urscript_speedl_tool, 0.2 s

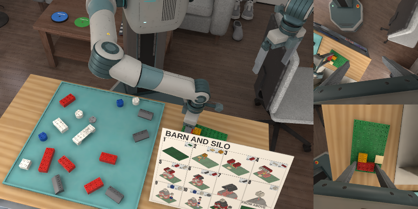R 195 1037 673, 0 100 0, -36 0 -93, 73. L 484 776 817, 0 100 0, 92 0 40, 128. Base. Camera 1064, 5 79 61, 100 -6 0

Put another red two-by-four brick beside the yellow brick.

speedl(in_tool([-0.003, 0.001, -0.070, 0.00, 0.00, 0.00]), a=5) # right
rq_move(100) # right
speedl(in_tool([0.000, 0.000, 0.000, 0.00, 0.00, 0.00]), a=5) # left
rq_move(0) # left
set_base([0.000, 0.000, 0.00])
